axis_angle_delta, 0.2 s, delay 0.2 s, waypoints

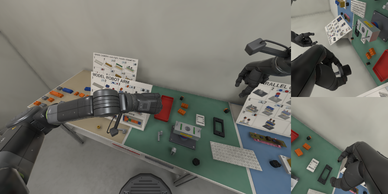R 372 -360 1214, 0 0 -100, 94 -34 0, 30, tips 15 16 124, 15 78 126, 7 43 74, -10 40 66, -22 39 59. L 379 -42 1130, 79 -29 -53, 34 94 0, 12, tips 15 -27 124, 15 -64 125, 7 -45 63, -10 -42 56, -22 -41 51. Base. Head 0 45. Camera 74 -2 1469, 71 0 -71, 0 -100 0

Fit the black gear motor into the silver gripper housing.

right position: 0.0 0.0 0.0; rotation: -0.61 -0.74 -0.29 0.5; gripper: 3.1; thumb: 0.0 0.0 0.0; index: 0.0 0.0 0.0; middle: 0.0 0.0 0.0; ring: 0.0 0.0 0.0; little: 0.1 0.1 -0.1
left position: -1.8 -10.0 -6.3; rotation: -0.72 0.66 0.22 0.3; gripper: 0.0; thumb: 0.2 -2.3 -0.8; index: 0.4 2.0 -0.7; middle: 0.0 0.0 0.0; ring: 0.0 0.0 0.0; little: 0.1 0.1 0.1
base: 0.0 0.0 0.0
head: -0.8 0.0
